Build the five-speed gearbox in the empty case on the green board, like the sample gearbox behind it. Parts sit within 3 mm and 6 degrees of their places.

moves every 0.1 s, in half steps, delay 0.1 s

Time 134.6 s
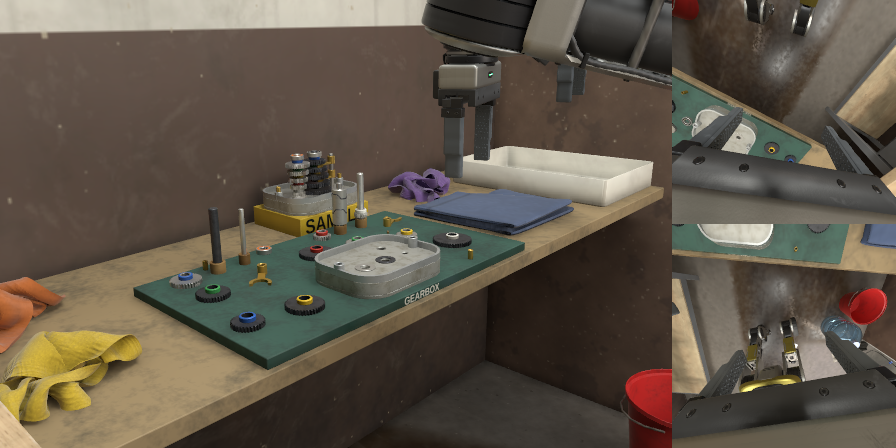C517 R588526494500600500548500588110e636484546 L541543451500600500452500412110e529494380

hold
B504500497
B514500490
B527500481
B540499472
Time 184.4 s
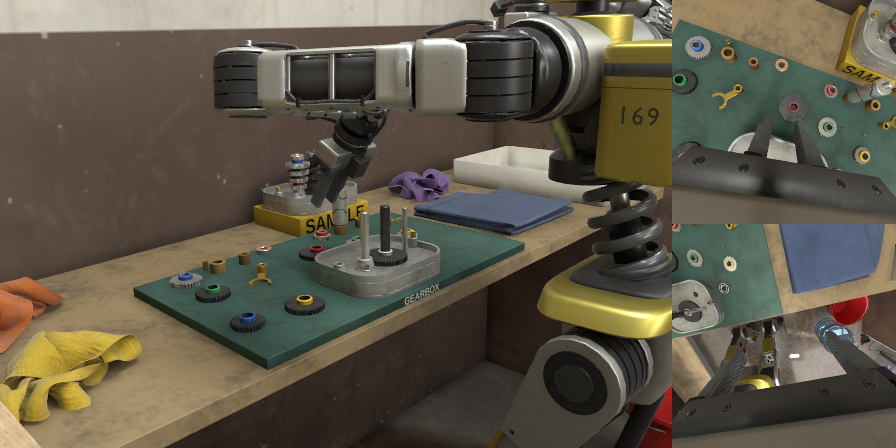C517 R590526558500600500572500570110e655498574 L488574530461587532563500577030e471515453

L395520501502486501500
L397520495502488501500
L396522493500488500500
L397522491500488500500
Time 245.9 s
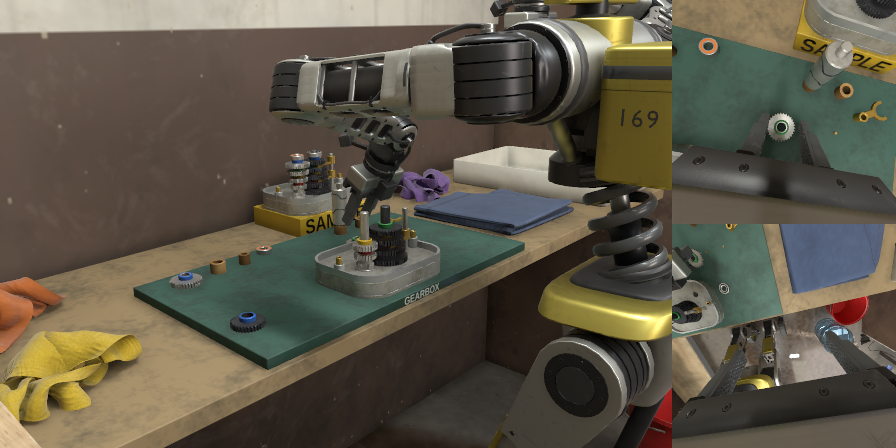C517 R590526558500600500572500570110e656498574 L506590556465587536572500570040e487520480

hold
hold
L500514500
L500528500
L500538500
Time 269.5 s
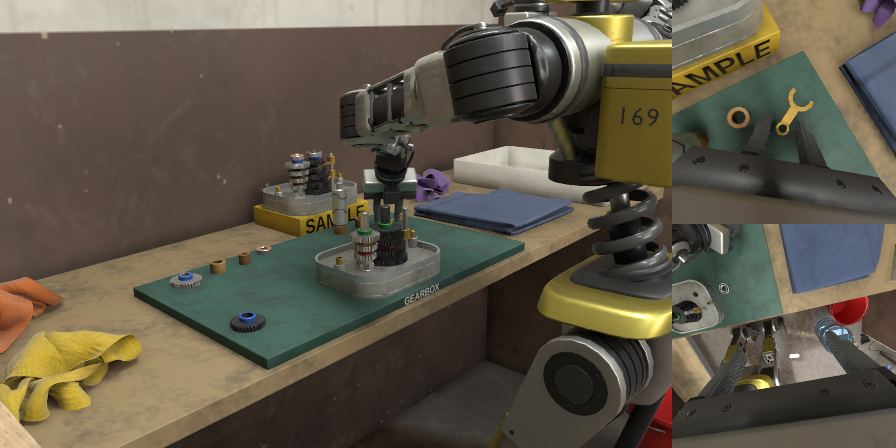C517 R590526558500600500572500570110e656498574 L525601591498587550600500504034e511532496

hold
hold
L500500500501500498466
hold
L500500500500500500500
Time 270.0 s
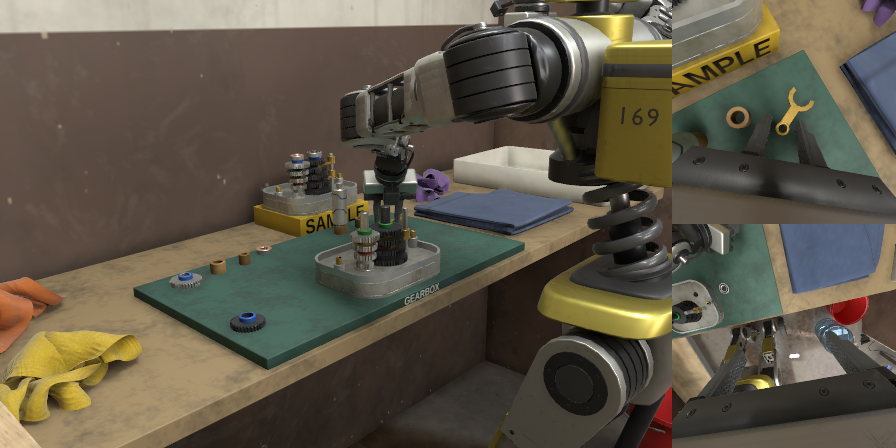C517 R590526558500600500572500570110e656498574 L525601591498587550600500504025e511532496

L500500500
L500494500
L500482500
L498480499
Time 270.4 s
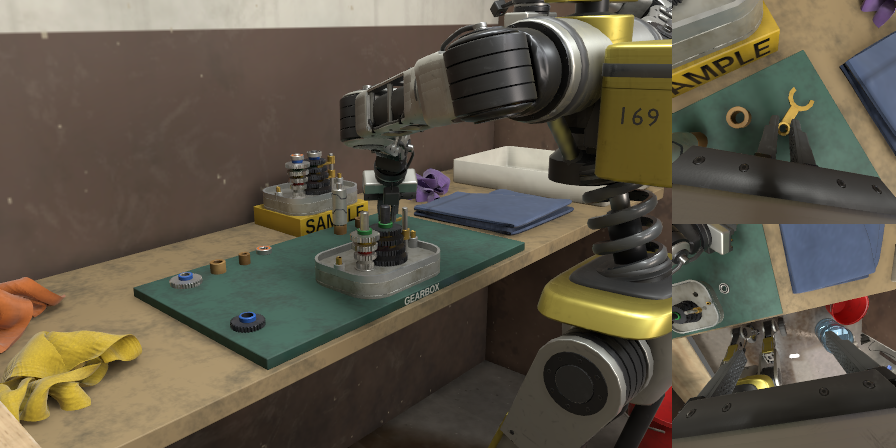C517 R590526558500600500572500570110e656498574 L525600591498587550600500504016e511532496

hold
L498500499
L498502499
hold
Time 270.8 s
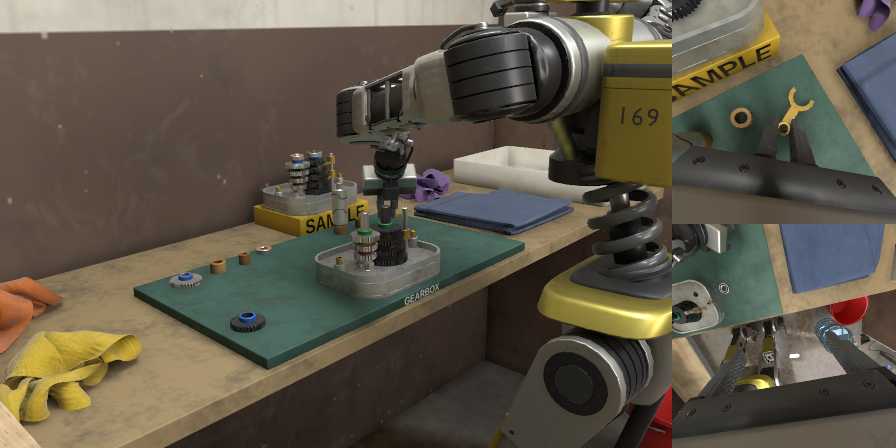C517 R590526558500600500572500570110e656498574 L525598591498587550600500504016e510531496

L500502500
hold
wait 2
L500502500
L500506500
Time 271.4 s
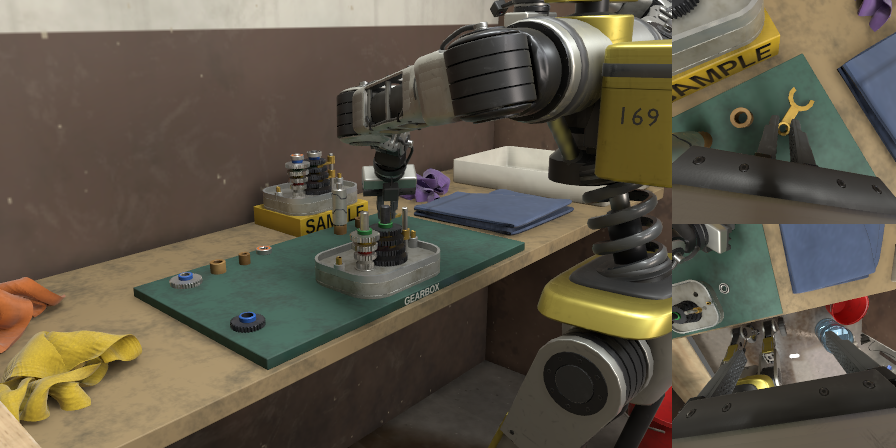C517 R590526558500600500572500570110e656498574 L525598591498587550600500504016e510531496

L498510499
L498512499
L500510500
hold
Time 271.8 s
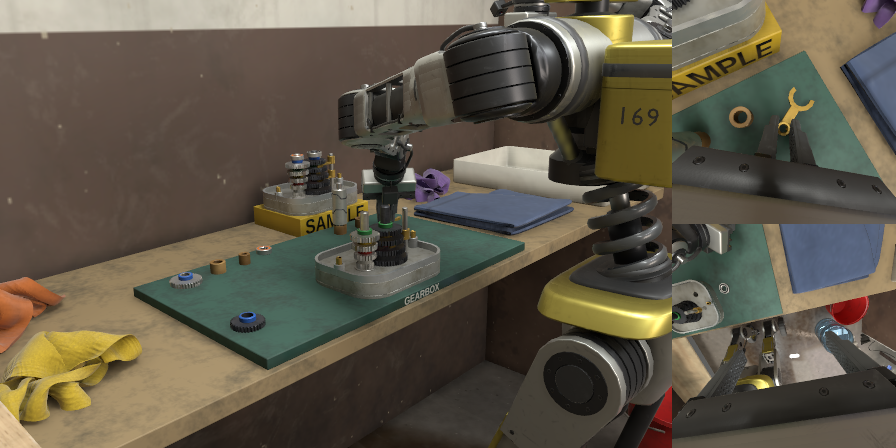C517 R590526558500600500572500570110e656498574 L525601591498587550600500504016e510532496

hold
L500500500500500500518
hold
hold
hold
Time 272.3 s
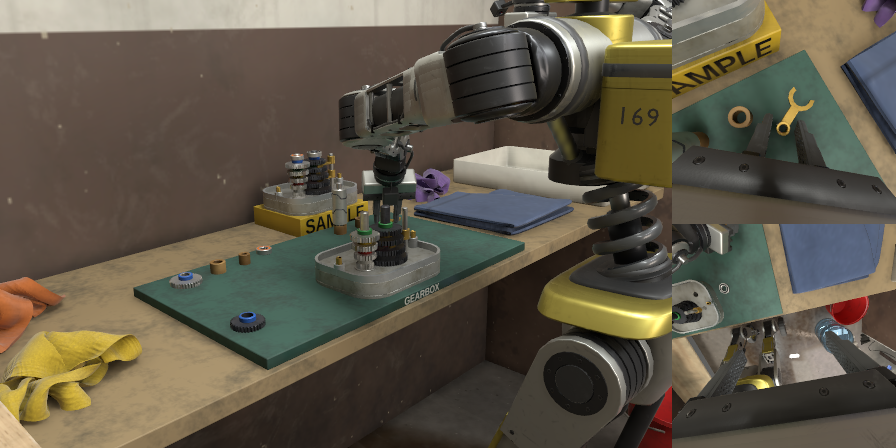C517 R590526558500600500572500570110e656498574 L525601591498587550600500504032e511532496

L500498500
L500484500
L500470500
L500460500
L500460500
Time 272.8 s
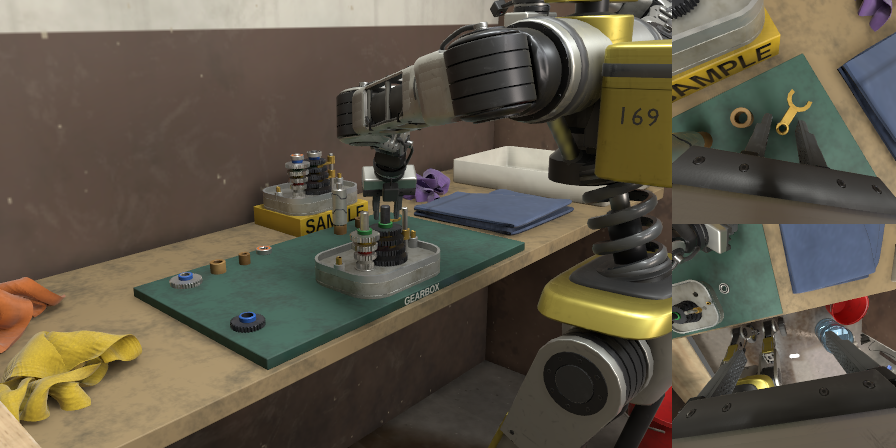C517 R590526558500600500572500570110e656498574 L525598591498586550600500504034e509531496

L500468500
L500482500
L500492500
L500496500
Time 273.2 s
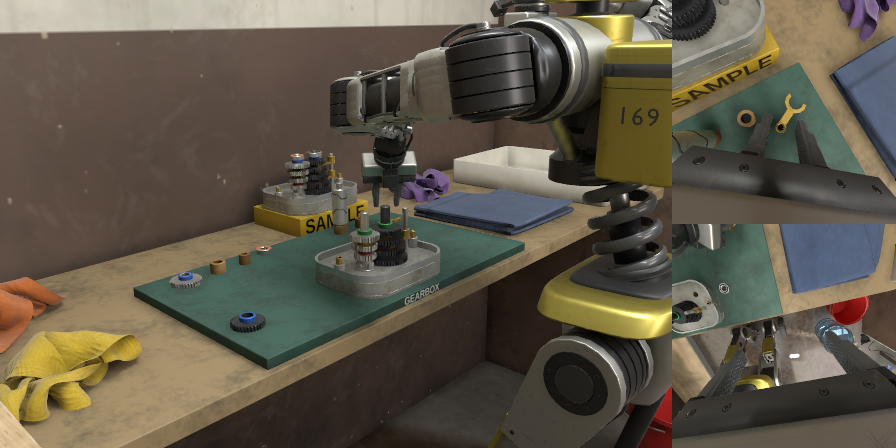C517 R590526558500600500572500570110e656498574 L525591591498587550600500504034e507527496

hold
L500502500
hold
hold
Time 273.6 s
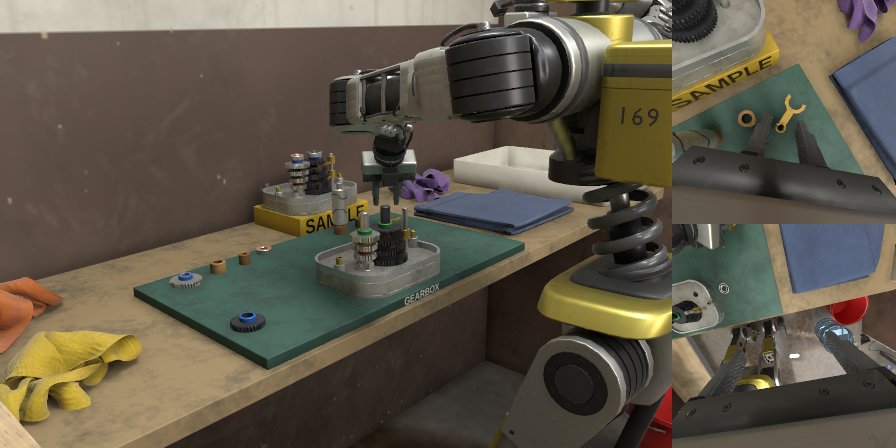C517 R590526558500600500572500570110e656498574 L525591591498587550600500504034e507527496

hold
L500514500
L500528500500498500500
L500540500
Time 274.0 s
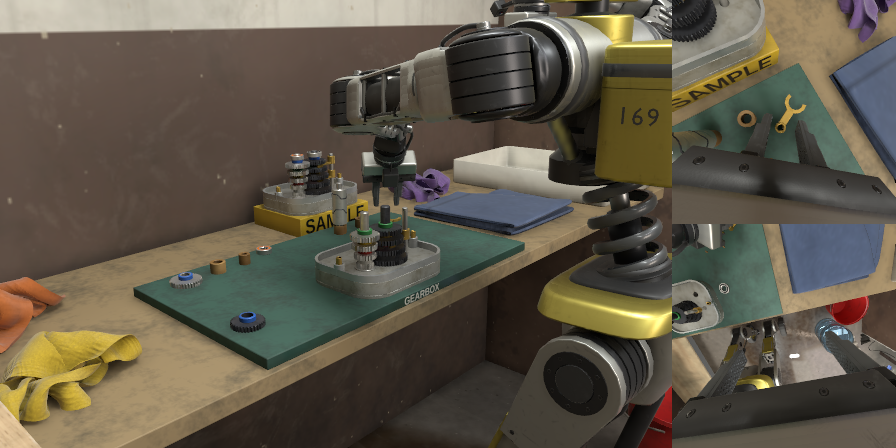C517 R590526558500600500572500570110e656498574 L525592591498587550600500504034e507527496

L498540499500498500500
L500532500
L500518500
L500508500
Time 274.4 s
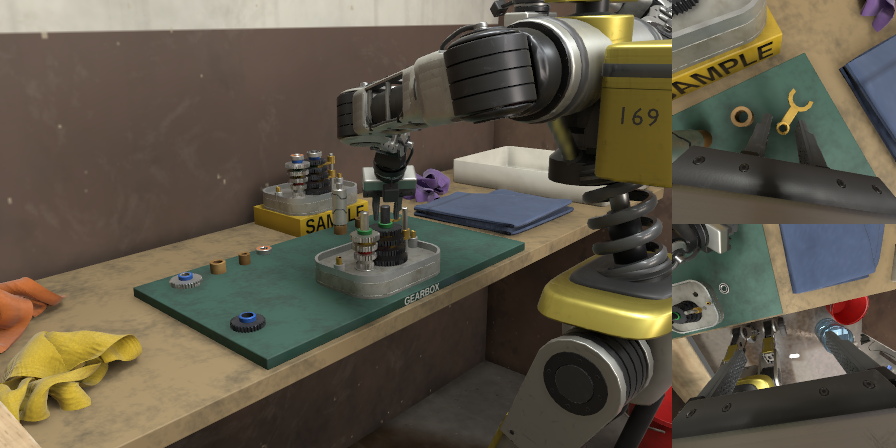C517 R590526558500600500572500570110e656498574 L525599591498587550600500505034e510532496

L500502500
hold
hold
L500500500500500500466
hold
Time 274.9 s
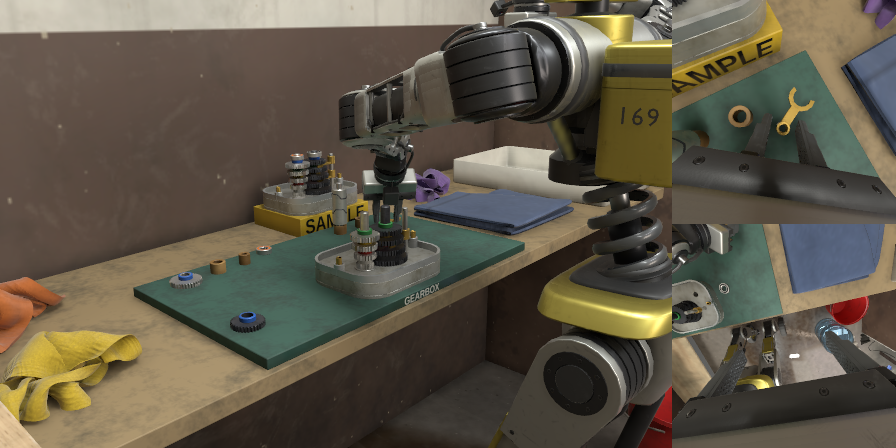C517 R590526558500600500572500570110e656498574 L525601591498587550600500505034e511532496

hold
hold
L500494500
L500486500
L500482500
